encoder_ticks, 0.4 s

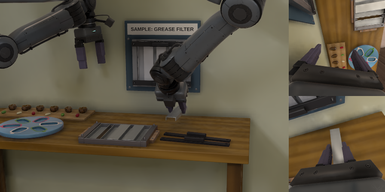R joints 12 64 -70 111 20 -47 -108, 420 -325 60, 69 -7 -72, -11 -99 0, 33. L joints 20 -10 -33 94 21 -114 87, 463 -22 200, -1 -11 -99, -95 31 -3, 94. Torso joints 589. Camera -1105 -565 460, 95 22 -23, 22 -98 -2
2190,2776,1248,3316,2276,1517,816,33,2273,1936,1671,3118,2283,751,3041,94,589

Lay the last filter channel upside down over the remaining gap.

2158,2713,1169,3413,2496,1431,601,31,2273,1936,1671,3118,2283,751,3041,94,589
